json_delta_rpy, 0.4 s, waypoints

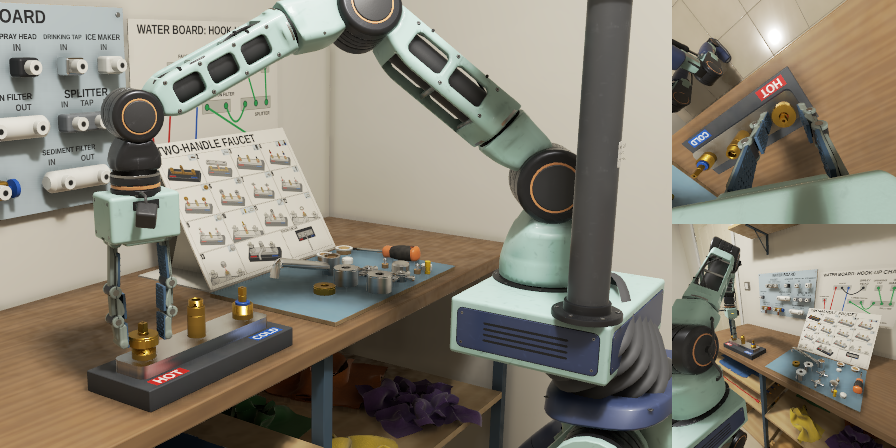R 415 439 91, -1 0 -100, 32 95 -1, 48. Base. Camera -403 1182 467, 55 -81 -21, -82 -57 1

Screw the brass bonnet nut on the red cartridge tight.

{"arm": {"position": {"x": 0.1, "y": 0.3, "z": -0.5}, "rotation": {"roll": 0.3, "pitch": 0.1, "yaw": 38.9}, "grip": 0.06}, "base": {"forward": -0.2, "left": -0.1, "turn_left": 0.0}}
